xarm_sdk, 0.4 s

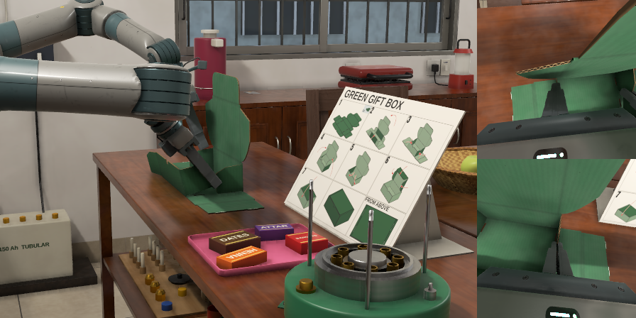R 656 -91 34, 62 2 -79, 3 -100 0, 3. L 692 133 82, 37 -9 -92, 3 -99 11, 0. Camera 175 -1673 439, 32 93 -21, 95 -32 0
right.set_servo_cartesian([655.9, -91.3, 34.0, 179.9, -38.2, 1.7])
right.set_gripper_position(20)
left.set_servo_cartesian([692.2, 133.4, 81.8, 173.5, -21.7, 4.2])
left.set_gripper_position(0)

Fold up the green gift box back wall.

right.set_servo_cartesian([661.2, -91.1, 16.0, 180.2, -38.1, 1.8])
right.set_gripper_position(0)
left.set_servo_cartesian([695.8, 134.4, 74.4, 173.7, -21.7, 4.2])
left.set_gripper_position(3)
